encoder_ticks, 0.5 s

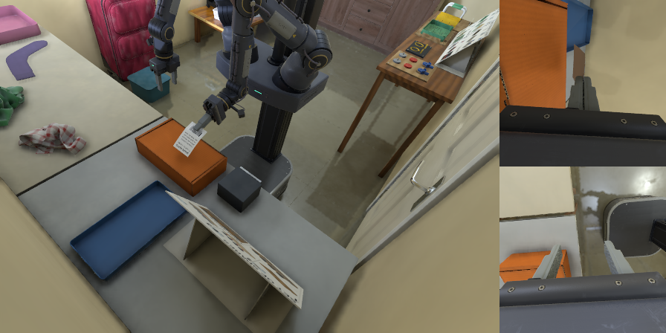R joints -12 36 -23 115 -14 30 -84, 411 -240 172, 0 0 -100, -100 0 0, 64. L joints -41 71 -18 121 34 -69 -89, 512 43 180, 93 1 -36, 36 0 93, 0. Torso joints 587. Base. Camera 1028 587 868, -56 -33 -76, -63 77 13
1910,2463,1791,3353,1890,2384,1088,64,1576,2860,1840,3426,2432,1263,1034,0,587,0,0,2048

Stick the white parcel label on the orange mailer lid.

1910,2462,1791,3353,1891,2384,1088,64,1540,2880,1866,3352,2499,1297,977,0,586,0,0,2048
